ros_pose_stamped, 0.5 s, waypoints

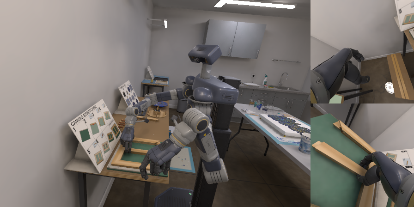R 446 162 26, 0 0 -100, 0 100 0, 24, tips 15 26 124, 23 65 125, 6 65 125, -10 43 56, -22 42 51. L 270 553 212, 1 0 -100, -92 -39 -1, 58, tips 15 -10 125, 23 -83 125, 7 -83 125, -10 -40 66, -22 -39 59. Base. Camera 274 1039 626, 4 -95 -31, -99 -7 9
right_pose: {position: {x: 0.4463, y: 0.1622, z: 0.0261}, orientation: {x: 0.002, y: -1.000, z: -0.001, w: 0.001}}
right_gripper: {position: 0.0242}
right_thumb: {thumb_x: 0.0152, thumb_y: 0.0262, thumb_z: 0.1241}
right_index: {index_x: 0.0235, index_y: 0.0654, index_z: 0.1253}
right_middle: {middle_x: 0.0063, middle_y: 0.0654, middle_z: 0.1246}
right_ring: {ring_x: -0.0103, ring_y: 0.0431, ring_z: 0.0559}
right_little: {little_x: -0.0219, little_y: 0.0415, little_z: 0.0510}
left_pose: {position: {x: 0.2697, y: 0.5534, z: 0.2120}, orientation: {x: -0.833, y: 0.553, z: -0.004, w: 0.001}}
left_gripper: {position: 0.0580}
left_thumb: {thumb_x: 0.0153, thumb_y: -0.0101, thumb_z: 0.1246}
left_index: {index_x: 0.0232, index_y: -0.0829, index_z: 0.1255}
left_middle: {middle_x: 0.0066, middle_y: -0.0832, middle_z: 0.1254}
left_ring: {ring_x: -0.0099, ring_y: -0.0401, ring_z: 0.0661}
left_little: {little_x: -0.0215, little_y: -0.0388, little_z: 0.0595}
base: {forward: 0.0000, left: 0.0000, turn_left: 0.000}

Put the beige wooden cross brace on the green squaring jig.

right_pose: {position: {x: 0.4536, y: 0.1627, z: 0.0255}, orientation: {x: 0.003, y: -1.000, z: 0.000, w: -0.001}}
right_gripper: {position: 0.0091}
right_thumb: {thumb_x: 0.0163, thumb_y: 0.0520, thumb_z: 0.1161}
right_index: {index_x: 0.0216, index_y: 0.0514, index_z: 0.1206}
right_middle: {middle_x: 0.0057, middle_y: 0.0546, middle_z: 0.1205}
right_ring: {ring_x: -0.0107, ring_y: 0.0425, ring_z: 0.0555}
right_little: {little_x: -0.0212, little_y: 0.0408, little_z: 0.0512}
left_pose: {position: {x: 0.2696, y: 0.5534, z: 0.2121}, orientation: {x: -0.833, y: 0.553, z: -0.004, w: 0.002}}
left_gripper: {position: 0.0585}
left_thumb: {thumb_x: 0.0152, thumb_y: -0.0103, thumb_z: 0.1246}
left_index: {index_x: 0.0232, index_y: -0.0831, index_z: 0.1255}
left_middle: {middle_x: 0.0066, middle_y: -0.0834, middle_z: 0.1254}
left_ring: {ring_x: -0.0099, ring_y: -0.0401, ring_z: 0.0662}
left_little: {little_x: -0.0213, little_y: -0.0388, little_z: 0.0595}
base: {forward: -0.0002, left: 0.0002, turn_left: 0.000}
